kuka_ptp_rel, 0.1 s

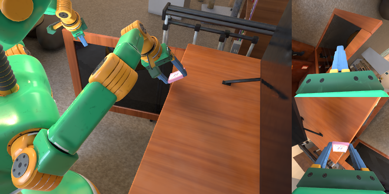R joints 128 -10 -122 64 104 -64 6, 505 29 673, 62 -4 -78, -70 42 -58, 55. L joints 22 117 -31 116 82 -62 22, 324 447 591, 32 36 -88, -6 93 36, 0. Torso joints 394. Camera 125 -467 1183, 35 62 -70, 89 -44 5

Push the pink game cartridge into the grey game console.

R: PTP_REL {A1 1.54, A2 -0.72, A3 0.01, A4 3.21, A5 -1.97, A6 -0.54, A7 -2.36}
R: GRIP(45.4)
L: GRIP(0.1)
